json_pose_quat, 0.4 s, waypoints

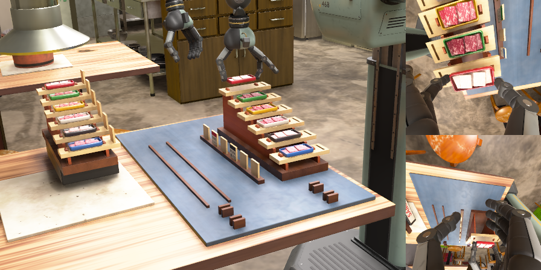R 450 -387 233, -6 25 -97, -97 -23 0, 47, tips 0 -33 145, 23 31 147, 0 32 147, -23 32 146. L 364 -158 201, 0 0 -100, 95 -31 0, 82, tips 0 49 144, 23 -104 128, 0 -51 146, -23 -104 128. Base. Camera 1080 1266 616, -36 -87 -35, -92 40 -5
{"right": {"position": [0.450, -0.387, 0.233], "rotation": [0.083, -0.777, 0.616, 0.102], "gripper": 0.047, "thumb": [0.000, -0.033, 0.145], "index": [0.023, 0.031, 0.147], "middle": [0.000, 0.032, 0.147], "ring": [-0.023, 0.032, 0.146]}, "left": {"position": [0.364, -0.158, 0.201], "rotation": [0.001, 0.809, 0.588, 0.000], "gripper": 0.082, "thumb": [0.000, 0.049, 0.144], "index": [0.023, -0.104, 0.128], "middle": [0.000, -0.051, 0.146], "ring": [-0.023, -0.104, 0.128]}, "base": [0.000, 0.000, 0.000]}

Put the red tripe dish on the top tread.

{"right": {"position": [0.450, -0.387, 0.232], "gripper": 0.048, "thumb": [0.000, -0.034, 0.145], "index": [0.023, 0.032, 0.147], "middle": [0.000, 0.031, 0.147]}, "left": {"position": [0.363, -0.158, 0.197], "rotation": [0.002, 0.803, 0.596, 0.003], "gripper": 0.067, "thumb": [0.000, 0.037, 0.143], "index": [0.023, -0.103, 0.128], "middle": [0.000, -0.033, 0.145], "ring": [-0.023, -0.103, 0.128]}}
